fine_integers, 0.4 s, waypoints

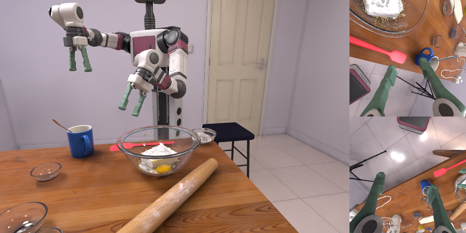R 540 40 288, 0 0 -100, 0 100 0, 100. L 523 306 148, 53 -4 -85, 85 -1 53, 55. Camera 1017 857 328, -79 -55 -28, -57 82 0
53959,4018,28835,5,-31412,0,10000,52295,30624,14813,19090,18733,5148,5456

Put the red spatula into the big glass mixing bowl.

53972,3993,28835,3,-31415,3,10000,48609,32952,11876,15249,23152,1543,5456
